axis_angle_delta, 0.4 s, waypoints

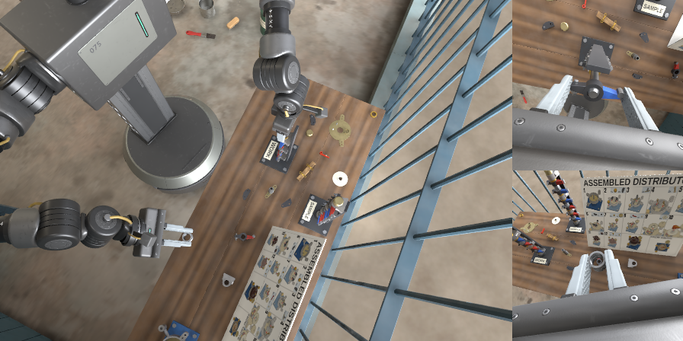R 606 -271 1134, 62 44 -64, 58 -81 0, 22. L 600 149 1059, 3 1 -100, 26 -97 0, 72. Base. Camera 780 -204 2016, -17 19 -97, 77 64 0

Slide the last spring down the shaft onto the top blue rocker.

right position: 0.0 0.0 0.0; gripper: 0.0
left position: -0.2 0.1 -2.4; rotation: 0.25 -0.97 0.00 25.1; gripper: 6.9
base: 0.0 0.0 0.0
